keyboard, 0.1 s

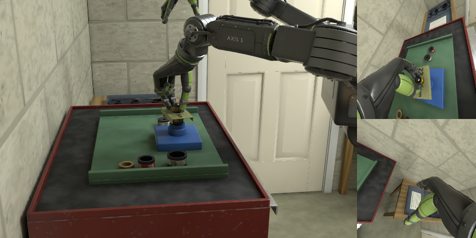R 11 159 1494, 0 100 0, -99 0 17, 96, tips 15 -12 123, 21 106 124, 4 106 125, -13 107 122, -28 104 102. L -6 319 1054, 0 100 0, 66 0 -76, 24, tips 15 -27 125, 24 -66 126, 6 -66 125, -10 -40 66, -21 -39 60. Base. Camera 431, 0 32 95, 100 0 0

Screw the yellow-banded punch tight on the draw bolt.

L> f1 q9 x1
